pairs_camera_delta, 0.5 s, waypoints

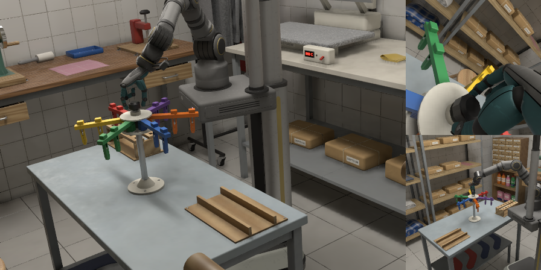R -209 -94 1707, 9 93 36, -97 16 -19, 25, tips 12 13 104, 14 65 106, 6 38 54. Base. Camera 775, -9 -93 -35

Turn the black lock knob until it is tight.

position x=+2 y=+1 z=+1 rotation rx=-5.9 ry=-64.7 rz=-25.2 grip=+2 thumb thumb_x=+0 thumb_y=-2 thumb_z=+0 index index_x=-2 index_y=+2 index_z=-1 middle middle_x=+0 middle_y=-1 middle_z=+8 | base forward=+0 left=+0 turn_left=+0.0
